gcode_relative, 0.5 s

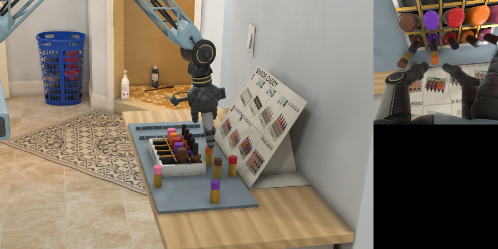R 760 -158 106, 18 0 -98, 27 96 5, 33, tips 0 -29 176, 30 124 157, 0 27 178, -30 124 157. Camera 105 -1649 738, 34 88 -34, 94 -35 4

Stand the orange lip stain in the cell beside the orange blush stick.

G91 G1 X0.2 Y-0.4 Z-22.5 A0.0 B0.0 C0.0 S21.0
M100 (thumb) 0.0 5.1 0.1
M100 (middle) 0.0 -4.6 0.1
